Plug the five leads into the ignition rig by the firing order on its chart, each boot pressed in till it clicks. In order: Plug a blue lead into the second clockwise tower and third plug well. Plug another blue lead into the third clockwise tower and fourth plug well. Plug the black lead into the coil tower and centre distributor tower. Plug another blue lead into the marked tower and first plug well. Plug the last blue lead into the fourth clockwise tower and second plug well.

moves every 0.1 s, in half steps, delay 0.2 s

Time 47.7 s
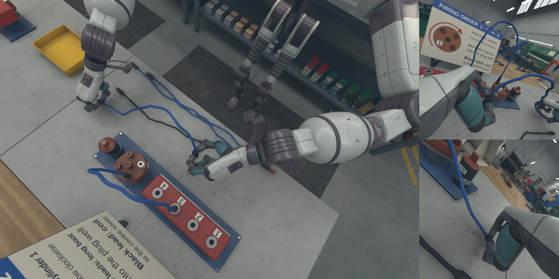C570 R405671346490599507447500415003t525541633i527573635m509556579e449595475 L501638287428552545554500584005t524461633i527425636m509444578e665616316

R517488494477502468500t501511496i502489495e497514526 L483490506505502507500
R521486490477502466500t501512495e500516524 L485492505504502504500
R525486490479502466500i502488494 L485492505502502504500
R527484489479502468500t501513494 L488494503502502504500
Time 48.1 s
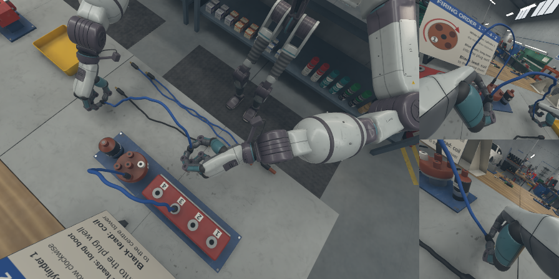C570 R410669344513599491445500416003t525541633i527573635m509556579e448598480 L498636289426546548555500584005t524461633i527425636m509444578e662618316

R529486489479504468500 L490494503502502502500
R536476486477504468500 L492496501500504500500
R544468482477504468500 L494498499498504498500
R552460479477504468500 L498502496497504494500
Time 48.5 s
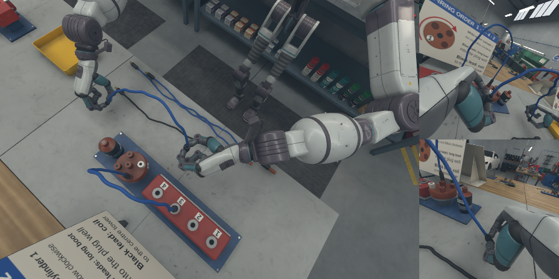C570 R417665341535591476444500417003t524541633i527573635m509556579e448603483 L495635289426545550556500583005t524461633i527425636m509444578e660619316

R559452476477506468500e500512516 L503504494495506491500
R563446474479506470500 L502508496493506491500
R565442472479506472500 L500514498493506489500
R567442471481506474500 L500520500491506489500
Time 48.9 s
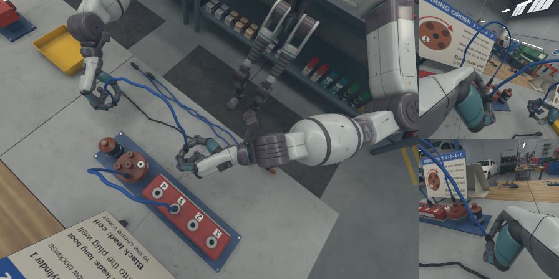C570 R428656336550578462441500420003t524541633i527573635m509556579e449606486 L495636289430549551559500581005t524461633i527425636m509444578e658618316

R563442472482506476500 L498520502491506489500
R548452479488504483500t502511495i502489494 L498516504495504491500
R531468487491502489500t502512495i502488494e498496502 L498510504496502496500t501494498
R515486495t502511495i502489494 L500506502e498490496
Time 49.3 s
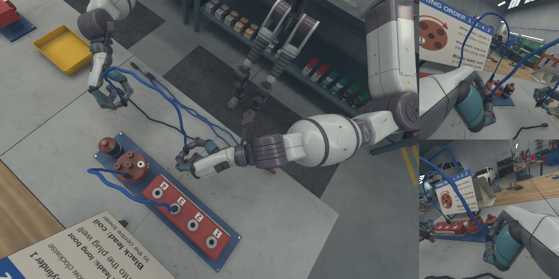C570 R442643329561562451437500422003t524541633i527573635m509556579e449607489 L495640289436557551563500578005t524461633i527425636m509444578e656617315

R506496499498500498500t501507497i501493496m500500499 Le500492498
Rt501506498i501494497
L500502500500500498500
hold
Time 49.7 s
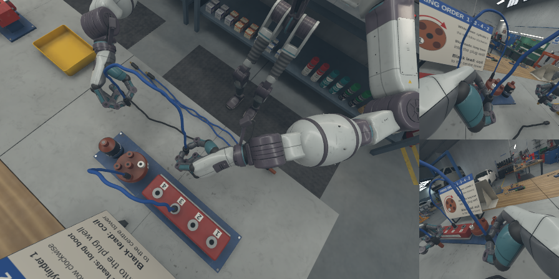C570 R445639328562559449437500423003t525541634i527573635m509556578e449606489 L495641289437558551563500578005t524461633i527425636m509444578e656615315

Rm500500501
hold
hold
R497498486 L500502500500496500500
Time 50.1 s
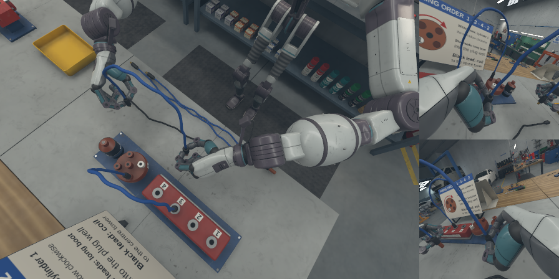C570 R445640328563559449437500423003t525541634i527572635m509556579e449606489 L495641289437559551563500578005t524461633i527425636m509444578e656615315

R495498467 L502506498500492500500
R494498441 L505512494500484500500
R492496419500502500500 L505518490500476500500
R492496403 L505522490500472500500
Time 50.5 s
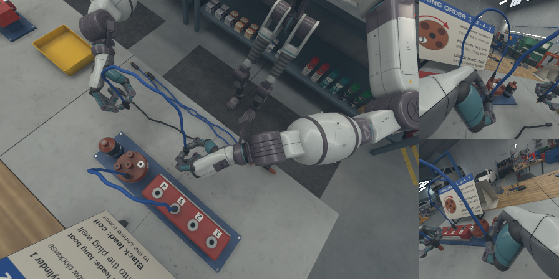C570 R444639322563559449437500422003t525541634i527572635m509556579e450607482 L495642289434559547558500582005t524461633i527425636m509444578e657615315

R490496398t500508496i501492496e525500394 L505522490500472500500
R482500402498504500500t501509496i502491496e529500392 L505522492498472500500t501492497i501508496
R469500406t501510495i502490495e537500389 L503520492498470500500t502491497i502509496
R457506413t501512495i502489494 L503520492500470500500t502490496i502510495
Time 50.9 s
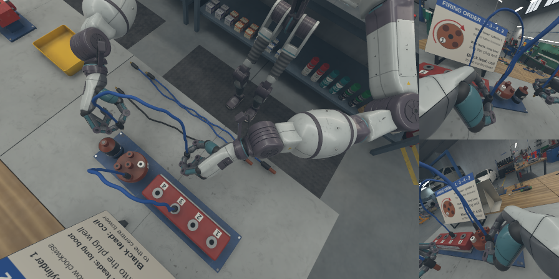C570 R442639304563558449437501423003t525541634i527572635m509556579e453608466 L496646286427559535543499590005t524461633i527425636m509444578e659618316

R450508422t501513494i502488493 L503518492500472500500t502489495i502511494e492540515
R458512443 L503516494500478500500t502488495i502512494e493528511
R471506465 L500508496498486500500e493520507
R486500484 Lt501489496i502511495
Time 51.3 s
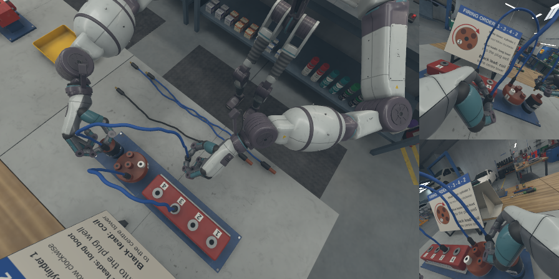C570 R432641286563557448436501423003t525541634i527572635m509556579e466609436 L497651283421559518522499598005t525461633i527425636m509444578e658628320

R494500497t501511495i502489494 L500502502500498500500t501493498i501507497
Rt501510496i502491495 Lt501495498i501506497
Rt500506497i501494497m500500499
hold
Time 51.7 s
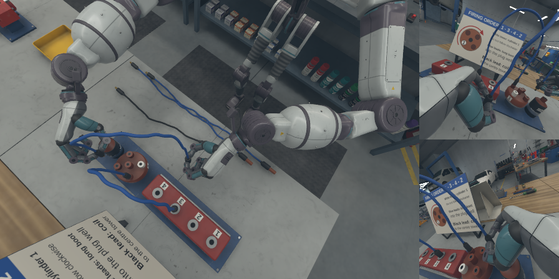C570 R430640284562558447436500423003t525541634i527572635m509556579e468608432 L497651283421559516519500598005t524461633i527425636m509444578e658630321

hold
hold
R500502500 L500500500
hold
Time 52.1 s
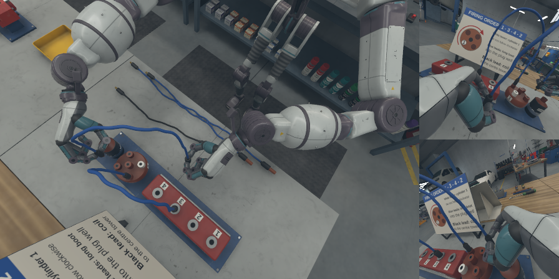C570 R430641283562558447435500424003t524541634i527572635m509556578e468608432 L497651283421559516519500598006t525461633i527425635m509444578e658630321

L500502500
hold
hold
R504498496
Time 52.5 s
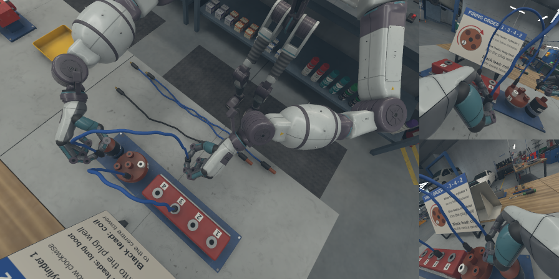C570 R430641283562558447435500424003t524541634i527572635m509556578e468608432 L497651283421559516519500598006t525461633i527425635m509444578e657630321

R511500491
R522502484
R530504479502500500500
R535504475
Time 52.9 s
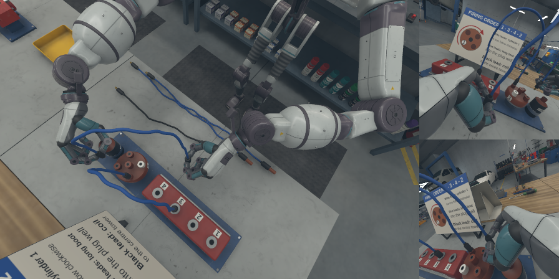C570 R432641282562558447435500424003t524541634i527572635m509556578e468608432 L497651283421559515519500598006t525461633i527425635m509444578e657630321

R535502475
R526506483
R515510489500500498500
R504514496
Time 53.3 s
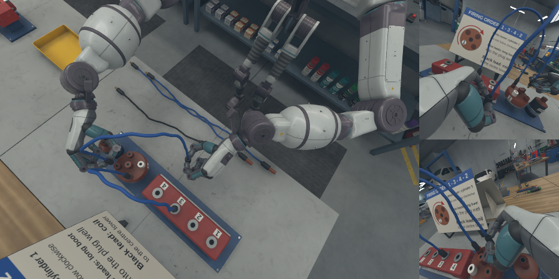C570 R439642277562558448436500424003t524541634i527572635m509556578e470608429 L497651283421559515519500598006t525461633i527425635m509444578e657630321

R502514498
R500512500
R502512500
R500510500
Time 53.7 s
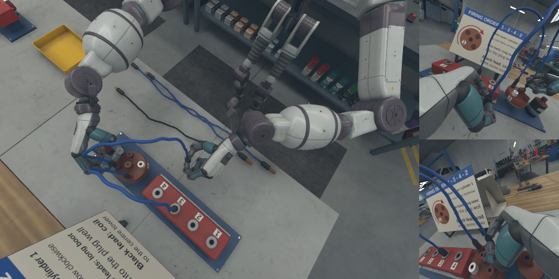C570 R440645276563558448435501424003t524541634i527572635m509556578e472610428 L497651283421559515519500598006t525461633i527425635m509444578e657630321

R500506500
Rt501506498m500500501
Rt501508497i501493496 L500500500
R500504500t502509496i502491495
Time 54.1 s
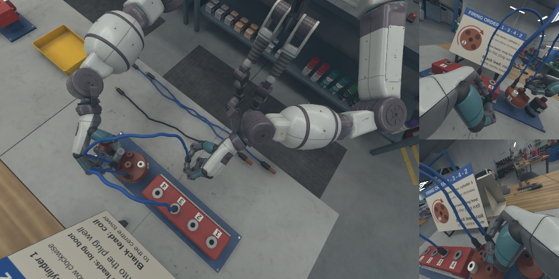C570 R440646276563558448436501424003t524541633i527572635m509556578e472610428 L497651283421559515519500598006t525461633i527425635m509444578e657630321

Rt501510496i502490495
Rt501512495i502489494
R500506500t502518492i503484491
R500510500t502520490i503482489
